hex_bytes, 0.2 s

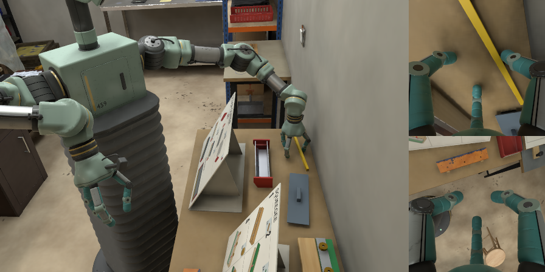R -254 576 543, 27 91 -33, -78 0 -63, 49, tips 0 -33 147, 28 17 147, -28 16 146. L 313 894 1163, 1 100 0, 100 -1 -5, 75, tips 0 49 147, 37 -21 147, -39 -22 146. Base. Camera 909, -4 56 82, 100 7 0

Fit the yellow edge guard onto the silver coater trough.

800800800800800800A778008008008008008008008008008008008008008008008718007DD8007E280A80081E80A801800800800
